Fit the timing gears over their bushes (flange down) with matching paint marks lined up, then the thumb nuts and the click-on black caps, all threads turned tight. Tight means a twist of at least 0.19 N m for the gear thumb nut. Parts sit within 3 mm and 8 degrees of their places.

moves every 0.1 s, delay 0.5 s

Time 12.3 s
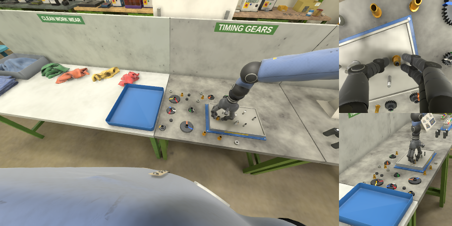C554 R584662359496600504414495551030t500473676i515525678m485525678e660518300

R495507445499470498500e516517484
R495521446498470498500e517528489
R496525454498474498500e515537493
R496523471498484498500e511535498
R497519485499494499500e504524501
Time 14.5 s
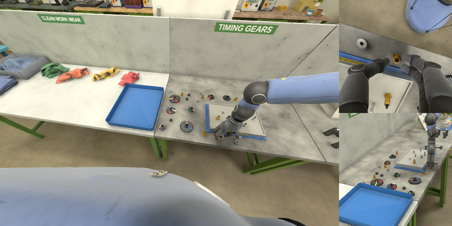C554 R581667327500600501400500492027t500474676i515524678m485524678e669528292

R499499499t500504500i500495500m500495500
Rt500504501i500495500m500495500
Rt500501501i500494500m500495500
Rt500501499i500498499m500499499
Rt500505497i500496498m500497498
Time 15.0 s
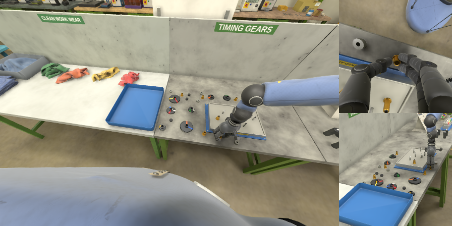C554 R581670327500600501400500492014t500480676i515516678m485517678e669531293

R498498500t500510496i500495497m500495498
R499495500t500510496i500494497m500494498
R500487500i500493497
R503479501500499500500m500492497e504484490
R514472506500493500500
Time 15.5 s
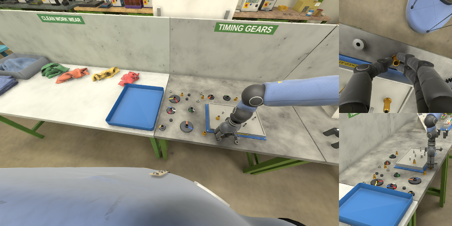C554 R581670327500600501400500492008t500482677i515512679m485512678e669531292

R526468512499486500500
R538473517499478501500
R545481521499472501500e516488465
R549486523500469501500e512489470
R549487524500469500500
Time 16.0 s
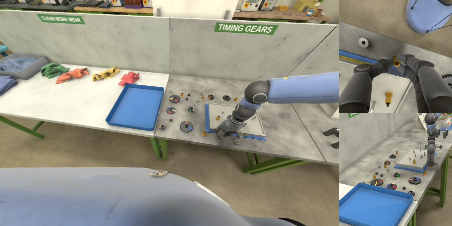C554 R583664327499600501401500490005t500485676i515511678m485512678e670528291

R546488522500472500500
R541490519500477500500e511510480
R530495514501486500500e510517485
R519501508e505510493
R509502504e501504499
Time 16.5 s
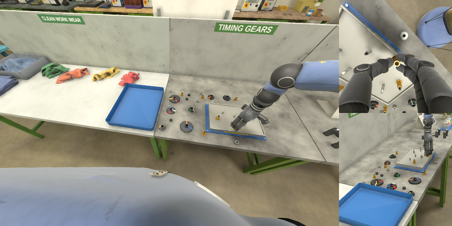C554 R606653338498600499417498445004t500485676i515511678m485512678e677519274

hold
R498500499
R498500499500500499500
hold
hold
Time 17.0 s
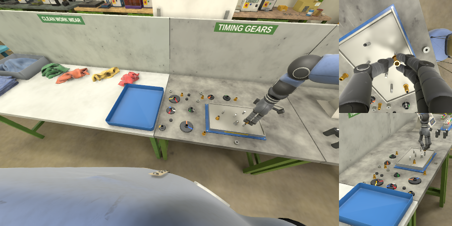C554 R624651347497600499435497424004t500485676i515511678m485512678e681521265

R499500499
R498502498499500501500
R498503498498500502500
R499503498
R499504499499500501500
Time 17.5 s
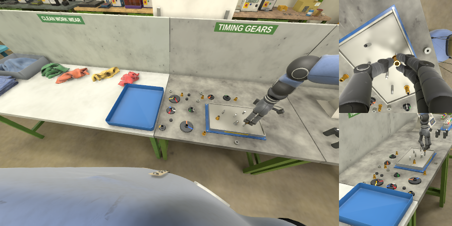C554 R624651347498600499435498424004t500485676i515511678m485512678e681521266

R498505499
R498507500
R499509500
R499510499
R499511499
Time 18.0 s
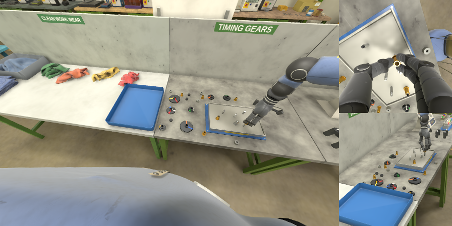C554 R624653346496600497435495424004t500485676i515511678m485512678e681522266

R499509500
R499507500
R498504499
R498502499
hold
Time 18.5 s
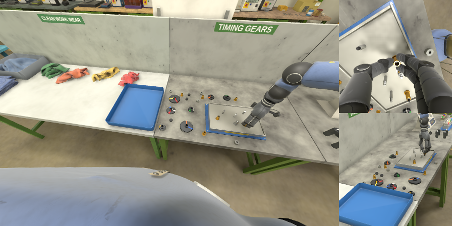C554 R624659346495600496435494424004t500485676i515511678m485512678e681525267

hold
hold
Rm500493497
Rt500503498i500498498m500498498
Rt500495500i500508500m500507500
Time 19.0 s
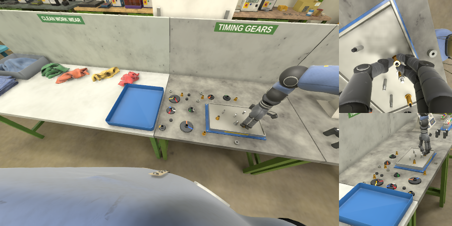C554 R624662346495600496435494424004t500485676i515511678m485512678e681528268

Rt500489501i500514501m500513501
Rt500489501i500514501m500513501
hold
Ri500503500m500503500
hold
R499497500
R499489500
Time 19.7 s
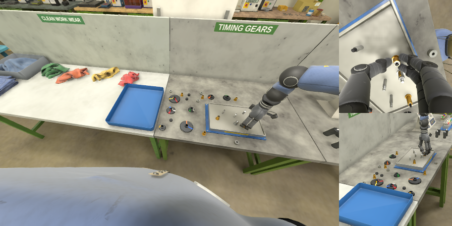C554 R624662346495600496435494424021t500477676i515520678m485521678e681528268

R499479502e499490498
R501469511500498500500e496483502
R503464524501496499500e492481509
R505476540501493499500e487486522
R508491552501490499500e482495535
R509500558501489499500e479500541
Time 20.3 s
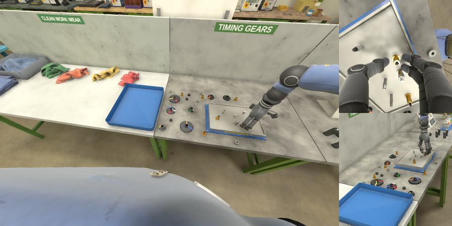C554 R624661346495600496435494424031t500473676i515526678m485526678e681527268

R509503559502488499500e477502542
R509504558502488498500e475504542
R509504558502489498500e473506542
R509504558503489498500e471508542
R509507557503489498500e470510540
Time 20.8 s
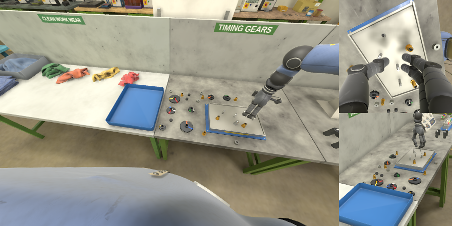C554 R627649363496600497444496417031t500473676i515526678m485526678e676519277

R507516549503490498500e475524536
R506525538502493498500e482536529
R504526521502496499500
R501521507
R499512500
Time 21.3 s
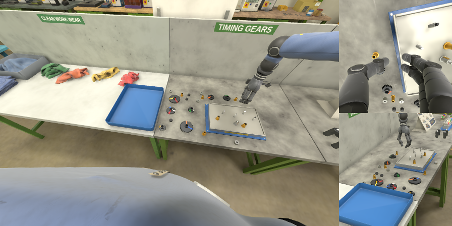C554 R633651395499600498463498407031t500473676i515526678m485526678e661520300

R499505499
R499501499
hold
hold
hold
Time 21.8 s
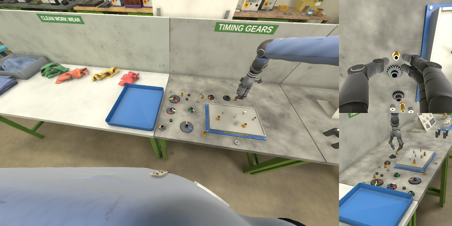C554 R636663412500600500474500403031t500472676i515526678m485526678e652532312

R499503499
R500507499t500504500i500496500m500495500
R500510500t500505500i500495500
R499510500i500495500m500495500
R499507499t500505500i500495500m500494500
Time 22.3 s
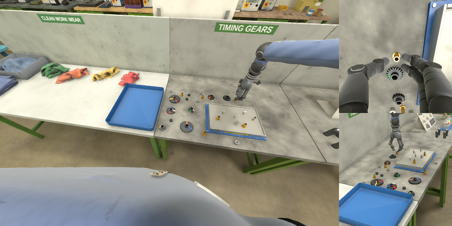C554 R636665413500600501474501403031t500472676i515526678m485526678e652533312

R499504499t500504500i500495500m500495500
Rt500504500i500495500m500494500
Rt500504500i500495500m500494500
Rt500504500i500495500m500494500
Rt500504500i500495500m500494500
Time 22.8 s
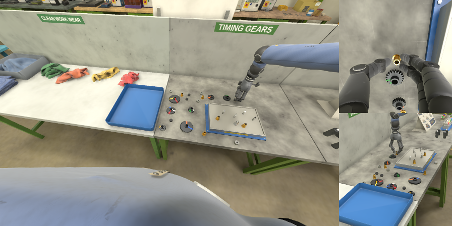C554 R636670413500600501474501403021t500477676i515521678m485521678e652536313

R499499500t500501500i500499500m500499500
Rt500504498i500497498m500497498
Rt500507497i500494497m500495497
R499497499t500509496i500492497m500493497
R498494498
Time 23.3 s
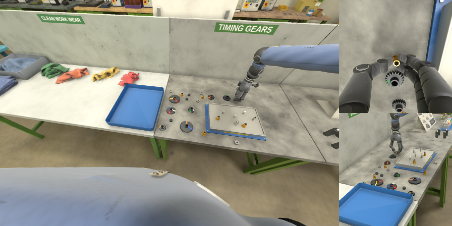C554 R636671413500600501474501403008t500483677i515514678m485513679e652537313

R498487493
R498480486500499500500t500508497
R497473471499493500500i500492497
R495470457498486500500e519473473
R494469448498481500500
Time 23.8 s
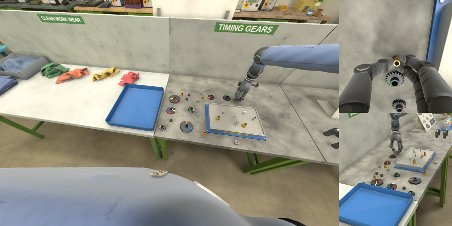C554 R636671413500600501474501403005t500485676i515513678m485510677e652537313

R493471444497479501500
R494474445496480501500
R494479450496483501500
R495491464497490501500e510490480
R497501478
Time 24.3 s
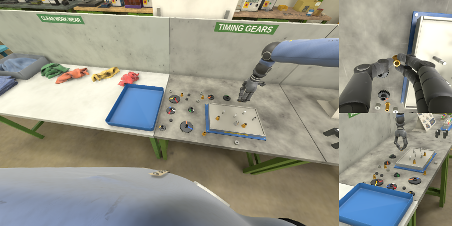C554 R635659398501600501488501401004t500485676i515513678m485510677e659527303

R498504490499499500500
R499502497
R499500499499500500500
hold
R498499499
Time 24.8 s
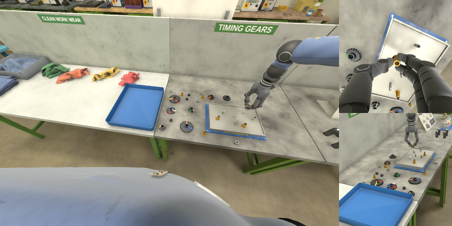C554 R632649374500600497516497401004t500485676i515513678m485510677e669515286

hold
hold
hold
R498502498501500499500
R497506498502500498500
R498509498501500498500
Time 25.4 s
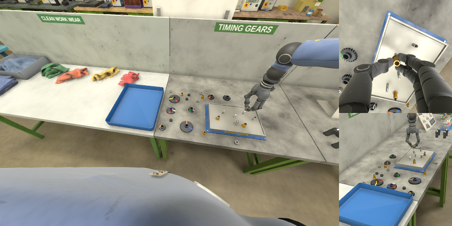C554 R632651372500600496517496401004t500485676i515513678m485510677e670516285

R498509499
R499510500
R499510500e504517501
R498510499e505521500
R498511499e505519499
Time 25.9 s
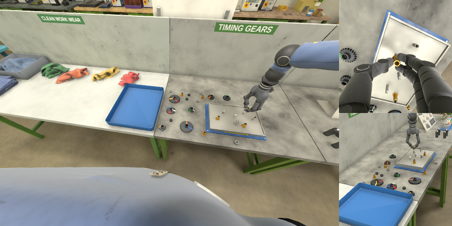C554 R632653372502600498517498401004t500485676i515513678m485510677e670516285

R499509499
R499507499
R499504500m500496499
R499502500
hold
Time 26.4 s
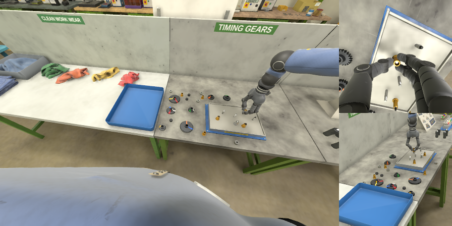C554 R632659372502600498517497401004t500485676i515513678m485510677e671523286

hold
Rt500506498i500493498m500497499
Rt500502499i500498499m500499499
Rt500499500i500501500m500501500
Rt500498500i500502500m500502500
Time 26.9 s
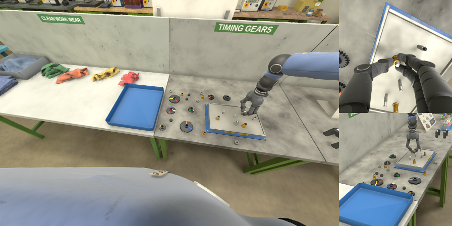C554 R632663372502600498517497401004t500485676i515513678m485510678e672526287

Rt500497500i500503500m500504500
Rt500496500i500504500m500505500
R498498499t500489500i500512500m500515500
Rt500492500i500510499m500513500
Ri500506500m500508501
Rm500503500
R499497500
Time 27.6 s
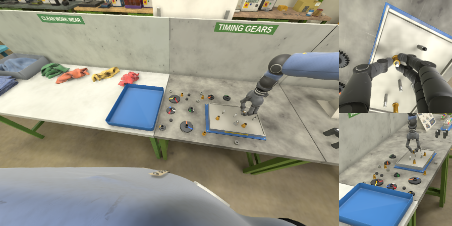C554 R632663372502600498517497401009t500482676i515516678m485512678e672526287

R499490500
R497481500
R490470505500502500500
R481464513500506500500
R468474523500513499500
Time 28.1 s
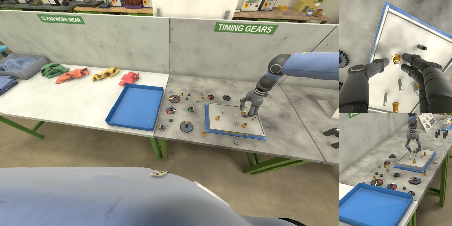C554 R632663372502600498517497401030t500473676i515526678m485526678e672526287

R457489531501520499500e476501536
R453500534501523500500e473506539
R452504534501523500500
R453504533501523500500
R452503533502524500500
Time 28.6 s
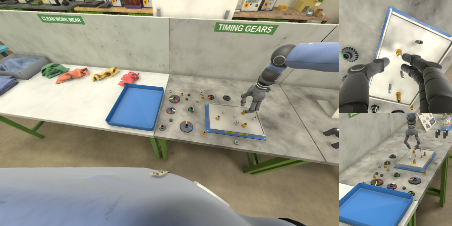C554 R628652375502600498513498401030t500473676i515526678m485526678e670521287

R452504533502524500500
R452505533502524500500e466516535
R452505534502524500500e462509534
R453506533502523500500e458502533
R460512528502518500500e463509528
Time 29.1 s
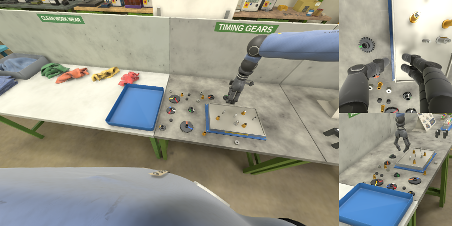C554 R603651392502600498471499404030t500473676i515526678m485526678e655524308

R468518522501512501500e470519523
R480521513501506501500
R492518505501502500500
R498511500
R499505499501500500500
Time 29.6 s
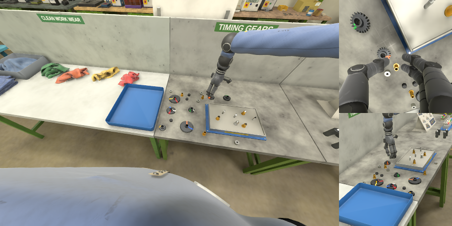C554 R578654411501600500431500427030t500473676i515526678m485526678e634529327

hold
hold
hold
hold
R499503500
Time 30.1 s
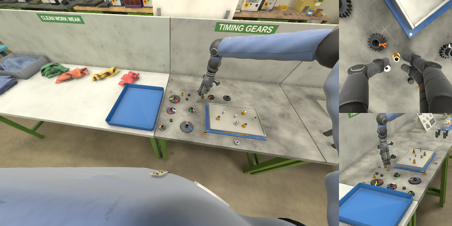C554 R568664418500600500423500436030t500473676i515526678m485526678e625537334

R499508500t500503501i500496500m500497501
R499510499t500504501i500495500m500496501
R499509499t500504500i500495500m500495500
R499507499t500506500i500495500m500494500
R499505499t500506500i500495500m500494500
Rt500505500i500495500m500494500
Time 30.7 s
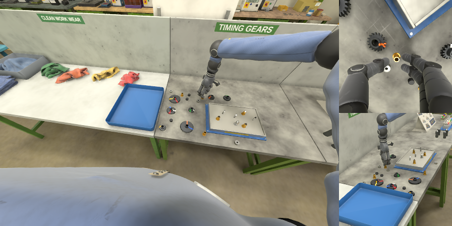C554 R568665418500600501423500436030t500473676i515526678m485526678e626538334

R499500499t500505500i500495500m500494500
Rt500505500i500495500m500494500
Rt500505500i500494500m500494500
Rt500501499i500498499m500498499
Rt500505498i500496498m500497498
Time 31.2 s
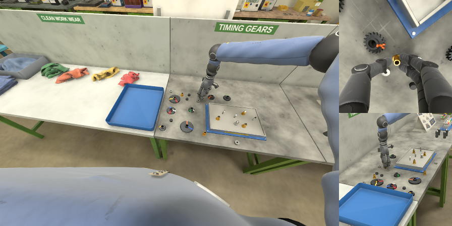C554 R568670418500600501423500436016t500480677i515519678m485519679e625541334

Rm500497498
Rt500502500i500499500m500499500
Rt500499501i500501501m500501501
Rt500497501i500502501m500503501
Rt500496500i500503500m500504500
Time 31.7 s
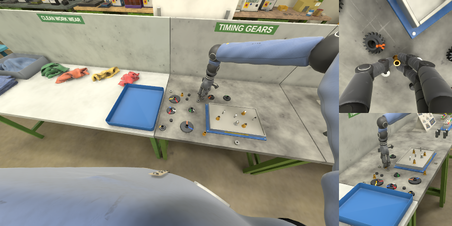C554 R569671418500600501423500436007t500484677i515514679m485513679e625541334

Rt500495500i500505500m500505500
Rt500490499i500511499m500512499
Ri500509499
Rt500495499m500507499
Ri500502500m500502500
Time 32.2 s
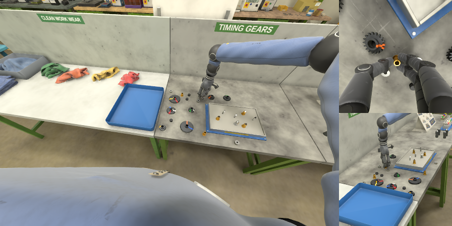C554 R569671418500600501423501436009t500484678i515515679m485514679e625541334

R499498499
R499497499
R499496500i500499500
R498490500
R498483499
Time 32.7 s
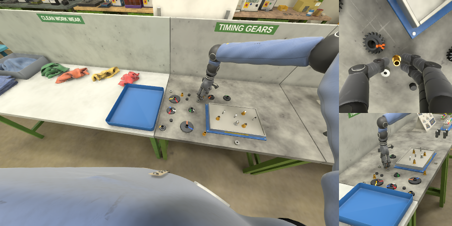C554 R568671418500600501423500436030t500473677i515526678m485526678e625541334

R499480499
R499482499
R499489500
R499496500
hold
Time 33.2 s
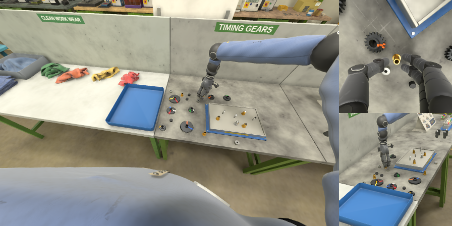C554 R568668418500600501423501436030t500473677i515526678m485526678e625540334

hold
R499502500
R499504500
R499504500
R499502500
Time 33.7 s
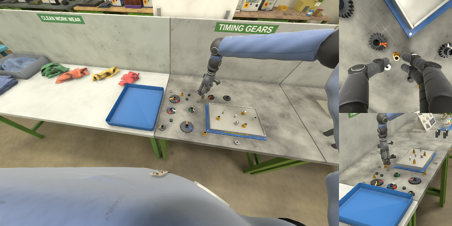C554 R568662418500600501423500436030t500473677i515525678m485526678e626536333

hold
R499499499
R499499499
hold
hold
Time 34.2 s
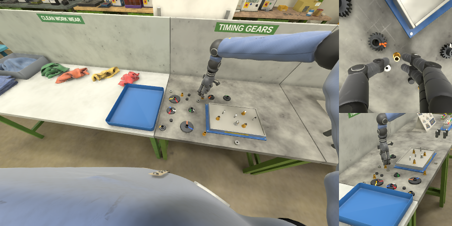C554 R569664418500600501423500436030t500473677i515525678m485526678e626538334

R499503499
R499507498t500504500i500495500m500496500e499505501
R499510498t500505500m500495500e496506503
R499509499t500505500i500495500m500495500
R499508499t500505500i500495500m500495500
R499506499t500505500i500495500m500495500
Rt500505500i500494500m500495500
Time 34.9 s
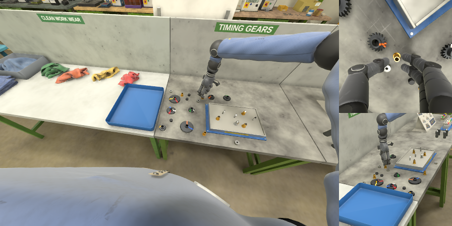C554 R569665418500600501423501436030t500473677i515525678m485526678e626538334

Rt500505500i500494500m500495500
Rt500505500i500494500m500495500
Rt500501500i500498500m500495500
Rt500502499i500498499m500499499
Rt500506497i500495497m500497498
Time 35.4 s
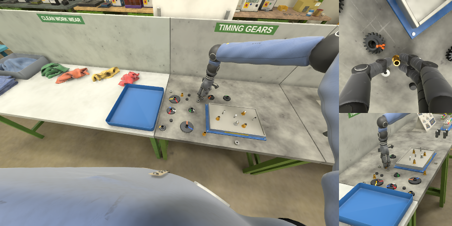C554 R569671418500600501423500436015t500481677i515518678m485519678e625541334

Rt500508497i500494497m500496498
R499498499
R499495499
R500487497i500494498
R503478492500501500500m500495498
